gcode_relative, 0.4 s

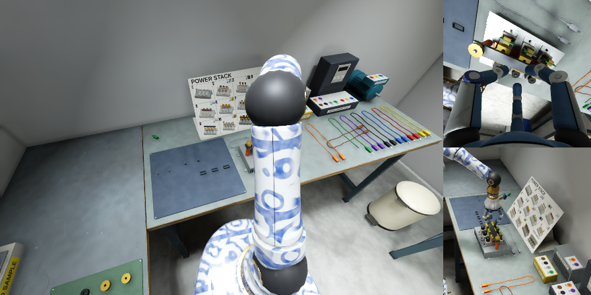R 506 -168 158, 1 0 -100, 2 -100 0, 34, tips 0 -25 146, 22 12 146, -22 13 147. Base. Camera 16 135 689, 64 -13 -76, -20 -98 0

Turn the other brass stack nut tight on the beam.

G91 G1 X-4.2 Y36.1 Z0.5 A0.3 B-0.1 C28.4 S34.1
